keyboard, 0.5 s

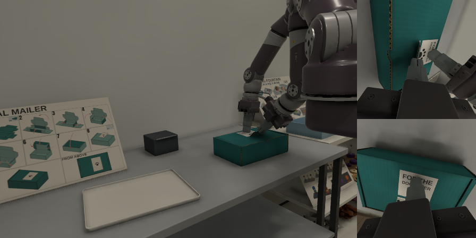R 269 264 989, -16 98 -8, 65 17 74, 0. L 309 246 910, -33 70 63, -32 -71 63, 0. Base. Camera 1153, -1 20 98, 100 7 0

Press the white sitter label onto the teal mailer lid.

L> d3 r4 s5 z20
